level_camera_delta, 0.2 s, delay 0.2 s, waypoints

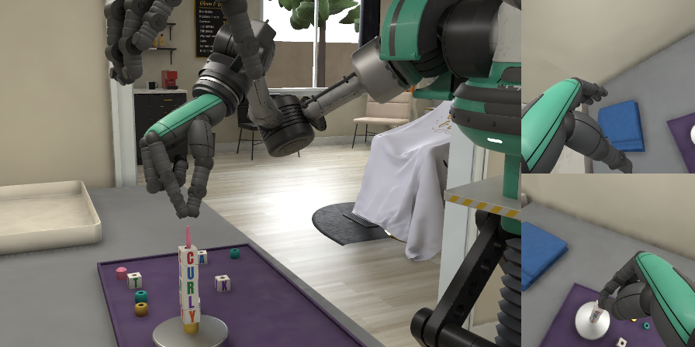R -84 156 571, 15 92 -36, -93 0 -37, 0, tips 15 40 124, 17 51 125, 6 44 71, -10 40 63, -21 39 57. L -55 1 439, 0 100 0, 84 0 53, 96, tips 15 12 123, 21 -106 124, 4 -106 125, -13 -107 122, -28 -104 102. Camera 337, 0 20 98, 100 0 0

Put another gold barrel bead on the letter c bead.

R495495505500499501500t500493499i499508501m500500499r500500500l500501500 L501499499500500500500
